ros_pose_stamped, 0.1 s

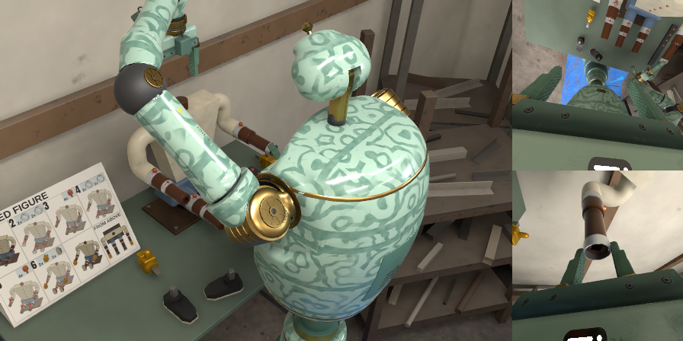R 383 -291 260, 90 -40 19, 4 50 86, 41. L 403 83 656, 0 0 -100, 0 -100 0, 110. Base. Camera -444 841 1268, 49 -62 -61, -77 -64 2
right_pose: {position: {x: 0.3834, y: -0.2906, z: 0.2597}, orientation: {x: 0.432, y: 0.468, z: 0.250, w: 0.729}}
right_gripper: {position: 0.0411}
left_pose: {position: {x: 0.4028, y: 0.0832, z: 0.6559}, orientation: {x: -1.000, y: 0.000, z: 0.000, w: 0.000}}
left_gripper: {position: 0.1100}
base: {forward: 0.0000, left: 0.0000, turn_left: 0.000}

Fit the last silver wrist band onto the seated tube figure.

right_pose: {position: {x: 0.3858, y: -0.2907, z: 0.2596}, orientation: {x: 0.432, y: 0.469, z: 0.250, w: 0.728}}
right_gripper: {position: 0.0315}
left_pose: {position: {x: 0.4029, y: 0.0834, z: 0.6559}, orientation: {x: -1.000, y: 0.000, z: 0.000, w: 0.000}}
base: {forward: 0.0000, left: -0.0001, turn_left: 0.000}
